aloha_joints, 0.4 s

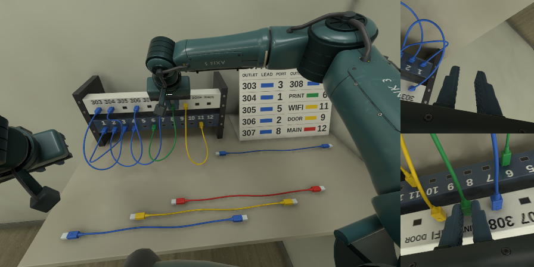R joints 111 20 -106 87 -103 75 -99, 595 -83 174, 53 -11 -84, 20 98 0, 13. L joints 136 45 -127 136 -109 76 -73, 430 210 175, 61 20 -77, -30 95 1, 23. Torso joints 441. Base. Head -17 39. Camera 111 -25 445, 74 -23 -63, -30 -95 0
[2.376, 0.786, -2.215, 2.377, -1.909, 1.332, -1.272, 0.21, 1.929, 0.349, -1.852, 1.512, -1.792, 1.317, -1.735, 0.12, 0.441, 0.000, 0.000, 0.000, -0.301, 0.681]

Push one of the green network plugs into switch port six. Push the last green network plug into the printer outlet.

[2.349, 0.742, -2.210, 2.380, -1.897, 1.375, -1.159, 0.21, 1.933, 0.355, -1.846, 1.523, -1.781, 1.321, -1.742, 0.21, 0.441, 0.000, 0.000, 0.000, -0.301, 0.681]
